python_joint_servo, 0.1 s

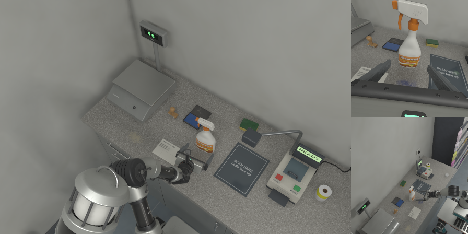R joints -65 38 -44 134 -4 -35 -145, 545 196 124, 79 17 -58, 19 -98 -3, 128. Torso joints 290. Camera -57 -220 1566, 40 37 -84, 61 -79 -6
arm.servo_j([-1.135, 0.669, -0.761, 2.341, -0.074, -0.615, -2.525])
arm.gripper.move(0.128)
torso.move(0.290)

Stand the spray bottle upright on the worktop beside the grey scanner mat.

arm.servo_j([-1.170, 0.714, -0.766, 2.320, -0.019, -0.590, -2.532])
